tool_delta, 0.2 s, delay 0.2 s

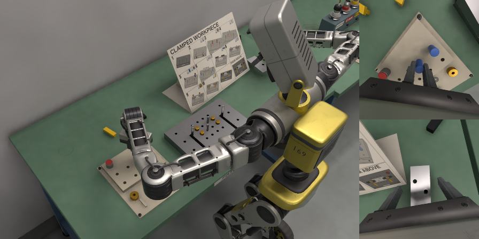R 398 1129 1442, -35 87 36, 72 0 69, 93. L -152 1122 856, 0 100 0, 94 0 -33, 19. Base. Camera 1185, 0 74 68, 100 -1 0

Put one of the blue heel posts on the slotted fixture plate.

R500500500 L531532437500500500481 B500500500
